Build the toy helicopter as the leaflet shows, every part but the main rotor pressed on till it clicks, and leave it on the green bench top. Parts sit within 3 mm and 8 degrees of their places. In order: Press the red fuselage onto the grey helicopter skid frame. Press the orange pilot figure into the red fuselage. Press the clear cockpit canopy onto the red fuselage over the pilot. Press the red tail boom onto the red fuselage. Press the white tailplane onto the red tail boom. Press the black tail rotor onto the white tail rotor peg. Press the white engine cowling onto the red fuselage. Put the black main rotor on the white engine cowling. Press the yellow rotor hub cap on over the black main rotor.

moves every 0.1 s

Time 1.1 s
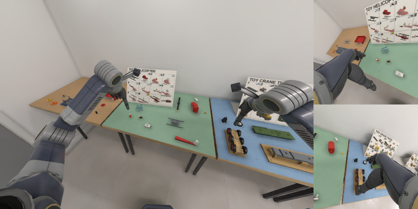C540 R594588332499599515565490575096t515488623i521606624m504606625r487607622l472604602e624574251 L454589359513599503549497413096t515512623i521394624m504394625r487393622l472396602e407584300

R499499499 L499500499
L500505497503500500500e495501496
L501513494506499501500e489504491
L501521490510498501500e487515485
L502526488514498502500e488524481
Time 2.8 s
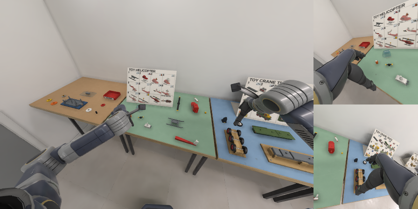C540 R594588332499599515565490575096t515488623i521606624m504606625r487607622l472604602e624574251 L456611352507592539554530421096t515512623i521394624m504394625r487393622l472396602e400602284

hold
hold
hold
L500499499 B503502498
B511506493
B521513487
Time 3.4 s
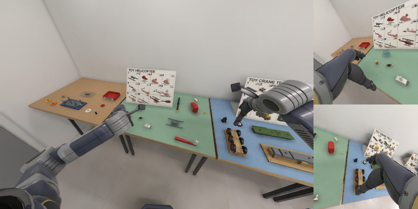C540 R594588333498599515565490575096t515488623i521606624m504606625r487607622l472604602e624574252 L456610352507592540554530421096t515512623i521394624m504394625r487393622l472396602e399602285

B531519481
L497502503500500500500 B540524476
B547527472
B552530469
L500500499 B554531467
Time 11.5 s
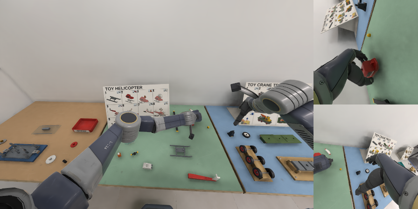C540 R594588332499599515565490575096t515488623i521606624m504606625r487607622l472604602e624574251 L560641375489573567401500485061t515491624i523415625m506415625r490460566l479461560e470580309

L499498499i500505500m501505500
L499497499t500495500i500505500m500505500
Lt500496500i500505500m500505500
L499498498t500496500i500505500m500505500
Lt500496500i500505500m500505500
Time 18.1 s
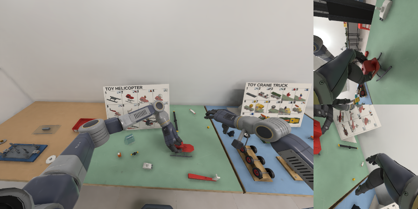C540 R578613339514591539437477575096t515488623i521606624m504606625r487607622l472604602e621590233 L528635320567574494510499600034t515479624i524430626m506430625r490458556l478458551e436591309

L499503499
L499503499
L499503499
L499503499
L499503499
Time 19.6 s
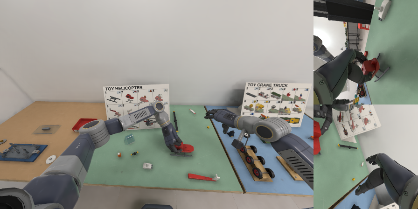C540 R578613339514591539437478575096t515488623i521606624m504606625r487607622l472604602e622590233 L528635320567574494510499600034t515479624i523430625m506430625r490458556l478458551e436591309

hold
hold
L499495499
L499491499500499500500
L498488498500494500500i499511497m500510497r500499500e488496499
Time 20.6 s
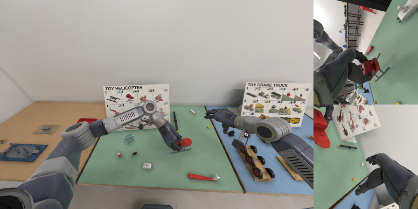C540 R578612339514591539437478574096t515488623i521606624m504606625r487607622l472604602e622590233 L525626320565574517476499597034t515479624i524430625m507430625r490457556l478458551e422591305

L493492498500482500500e476499490
L493493498500482499500e477497490
L493494498501482499500
L493494498500482500500
L493495498500482500500
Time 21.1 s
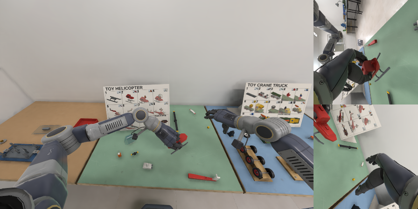C540 R578613339514591539437477574096t515488623i521606624m504606625r487607622l472604602e622590233 L522623321556574538444499583034t515479624i524430625m507430625r490457556l478458551e410590300

L493496499500483500500
L494496499500483500500e486487496
L494497498500482500500
L493498498500482500500
L493498498500482500500
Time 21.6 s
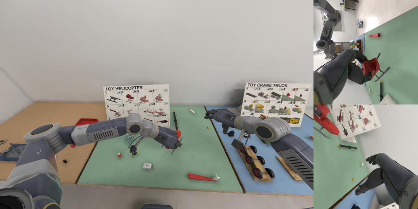C540 R578613339514591539437478575096t515488623i521606624m504606625r487607622l472604602e622590233 L518622321539574555420499560034t515479624i524430625m507430625r490457556l478458551e403583298

L494499498500482500500
L495499498500482500500
L494500499500482499500e502514496
L494500500500482499500
L494501500500482500500
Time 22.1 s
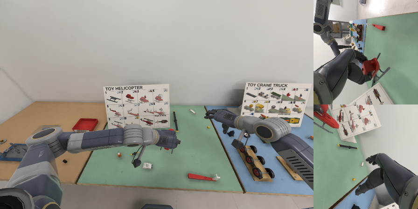C540 R578613339514591539437478575096t515488623i521606624m504606625r487607622l472604602e622590233 L514622322519574564404499529034t515479624i524430625m507430625r490457556l478458551e402587296

L494501500500482500500t503478494i498511497
L495502500500482500500
L495503500500481500500
L494503500501481500500
L494503500501482500500
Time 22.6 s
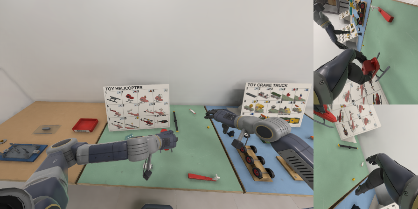C540 R578613339514591539437478575096t515488623i521606624m504606625r487607622l472604602e622590233 L510624322496574567400500495034t516479624i523429625m507430625r490457556l478458551e410601294

L495505500500482500500e520513503
L495506500500482500500
L495507500500482501500
L495508500500482501500
L496509500500482500500t501478495
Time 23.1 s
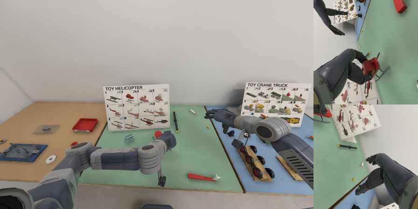C540 R578612339514591539437478575096t515488623i521606624m504606625r487607622l472604602e622590233 L507628323473574561408499461034t516479624i523429625m507430625r490457556l478458551e422609294

L496511501501483500500
L496512500501484500500
L497512500500486500500
L498511500500492500500
L499509499
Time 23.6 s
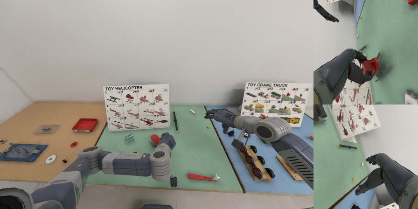C540 R578612339514591539437478575096t515488623i521606624m504606625r487607622l472604602e622590233 L505634323460574554419499441035t516479624i523430625m507430625r490457556l478458551e430614293

L499507499
L499505499500500500500
L499502499
Lt500478494
hold
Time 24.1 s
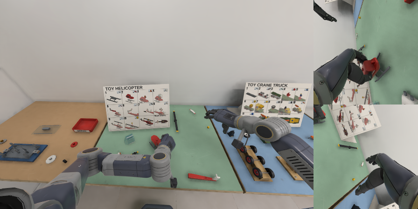C540 R578612339514591539437477574096t515488623i521606624m504606625r487607622l472604602e622590233 L505636323460574554420499441034t515479624i523430625m507430625r490457556l478458551e430615292

hold
hold
Rm500499500
Ri498500500m500485500r500492501l500499501
Ri496500500m500453485r500462496l502480507
Ri495500500m501445465r502437471l505448498 L499500499
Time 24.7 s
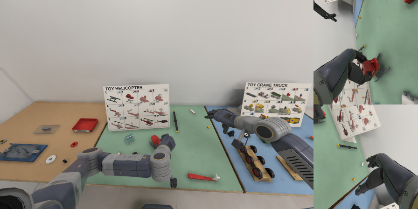C540 R578612339514591539437477575085t515488623i518605624m504572618r487580621l473591608e622590233 L505636323460574554419499441034t515479624i523430625m507430625r490457556l478458551e430615292

Rm502459453r502447450l507438471
Ri498500500m502483465r502475452l505459452
Rr501496473l502487464
Rm501499495l500500483
hold
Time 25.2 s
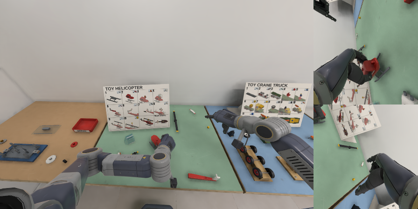C540 R578612339514591539437477575072t515488623i515605624m506544575r490540567l478538562e622590233 L505636323460574554419499441034t515479624i523430625m507430625r490457556l478458551e430615292

Rt500508501i500492501m500500499r500500499l500501497 Lt501489498i500506499m500505499
Rt500512501i500489501 Lt500499500i500501500m500501500
Rt500513501i500487501 Lt500501500i500498500m500499500
Rt500513500i500487500 Lt500502500i500497500m500497500
Rt500513500i500486500l501500500 Lt500503500i500496500m500496500
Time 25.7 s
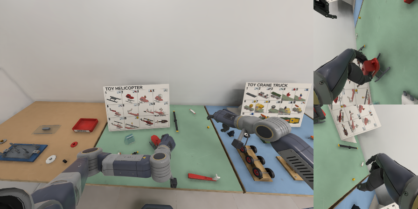C540 R578612339514591539437477575045t515505624i515587625m506544574r490540566l478539560e622590233 L505636323460574554419499441040t515482624i523427625m507427626r490457556l478458551e430615292

Rt500513500i500488500 Lt500507500i500492500m500491500r500501502l500501501
Rt500512500i500487500 Lt500506500r500500504l500500503
Rt500510500i500490500 Lt500503500r500501504l500501504
Rt500508500i500495500
Rt500502500i500497500 Lr500503504l501502504
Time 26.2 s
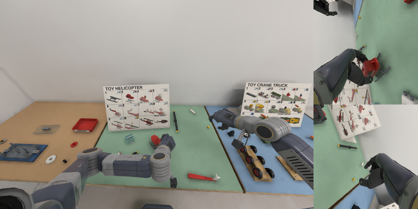C540 R578612339514591539437477575022t515521624i516572625m506544574r490540566l479539560e622590233 L505636323460574554419499441053t515488624i523420625m507419626r490458561l478460555e430615292

Rt500503500 Lr500502504
Rt500507499i500491499m500500499r500500499l500500499 Lr500501505l501501503
Rt500502500i500499500m499500500r500500499 Lr500500502
Rm500500501r500501500 Lr500500502l501500502
R493499498500498500500m500500501r500500501 L501491497
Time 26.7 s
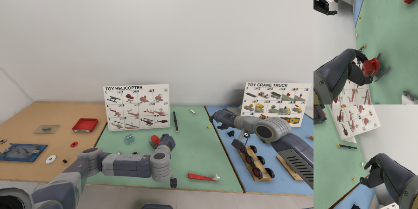C540 R578612339514591539437478574018t515524624i516569625m506544574r490540566l479539559e622590233 L505636323460574554419499441053t515488624i523420625m507419626r490460566l479461559e430615292

R481499495499496499500i499502500 L504475493e514491512
R468499492498493499500 L500469493499501500500
R458499491498490498500e502493520 L488474499497503499500
R450500489497487498500e501491527 L476482504496505498500
R448501488496486498500e499492531 L469486507496506498500
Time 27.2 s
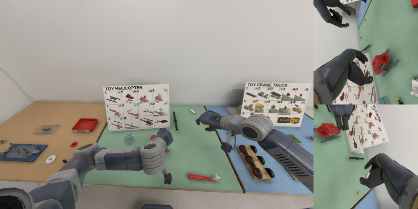C540 R557613335510592537424483563019t515523624i515571625m506544575r490540566l479539559e622587242 L500623322464577552416498446053t515488624i523420625m507419626r490460566l479461560e427611295

R449502489496485498500e497495533 L468489508496506498500
R450503489497485498500e494496536 L468491510497506498500
R451504489497484499500e491496537 L468492510497506499500
R450505489497483499500e488496539 L467493510497505499500
R450506489497483498500e485496541 L468494510497505498500
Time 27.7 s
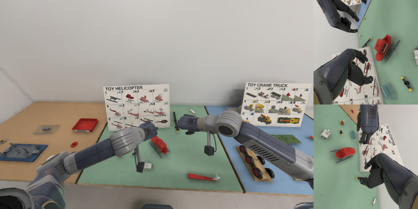C540 R529615329502594533408489537019t515523624i515571625m506544575r490540566l479539559e618584262 L483619328472581551411497455053t515488624i523420625m507419626r490460566l479461560e406609283

R451506489497483498500e481497541 L468495510497505498500
R452506489497482499500e477500539 L467495510497506499500
R452507489497482499500e474501538 L467495510497506499500
R452508489498483499500e471500537 L468495510497505498500
R452509489498483499500e466500536 L468495511497505499500
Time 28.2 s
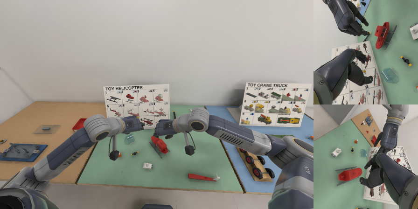C540 R503620323495596527400493506019t515523624i515571625m506544575r490540566l479539559e605583284 L465617334480585549406498465053t515488624i523420625m507419626r490460566l479461560e392606268

R452510489498482499500e464502533 L468496511497505499500
R452511489499482499500e461503530 L468496510498505499500
R452511489499483500500e460505526 L469496510498505499500
R452512489499484500500e457505523 L469495510498505499500
R453513489499484500500e454505520 L469495510498505499500
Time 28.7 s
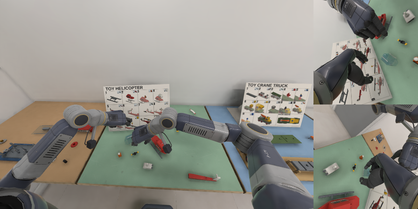C540 R475627317489597522404495473019t515523624i515571625m506544575r490540566l479539559e583585300 L448615340487587547403499475053t515488624i523420625m507419626r490460566l479461560e385602259

R453513489500484500500 L469496510498505499500
R454514489500486500500 L469496510498504499500
R454515489500487500500 L469495510499504499500
R459514490501489501500e457504505 L473494508499504500500
R469510492501492501500 L479495506499503500500
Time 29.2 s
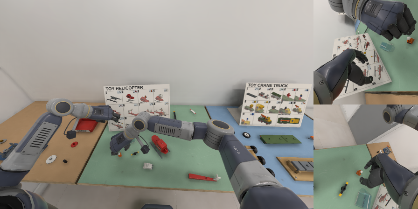C540 R451635312485597519414496450019t515523624i515571625m506544575r490540566l479539559e558588306 L432612345492589545401500483053t515488624i523420625m507419626r490460566l479461560e384599257

R483506495501495501500 L488497504
R494502497
hold
hold
hold
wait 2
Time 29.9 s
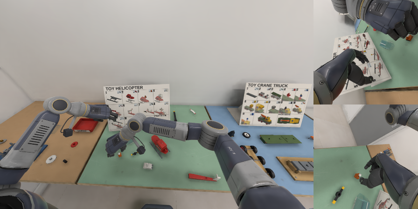C540 R448636311484597518415496447019t515523624i515571625m506544575r490540566l479539559e553588306 L430612346492589545401500484053t515488624i523420625m507419626r490460566l479461560e383598258

R502499500 L502499499
R503499500
hold
hold
hold
R500509499500501500500
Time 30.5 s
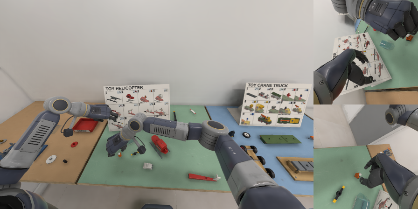C540 R448636311484597518415496447019t515523624i515571625m506544575r490540566l479539559e553588306 L430612346492589545401500483053t515488624i523420625m507419626r490460566l479461560e383598258

R500517500500502500500
R500520501500502500500
R500518501
R500515500
R500510500
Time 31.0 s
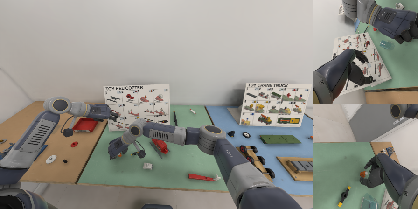C540 R448645312484597519414496449019t515523624i515571625m506544575r490540566l479539559e552594304 L430612346492589545401500483053t515488624i523420625m507419626r490460566l479461560e383598258

R501505499
hold
hold
Rt500505500i500496500
R501499499
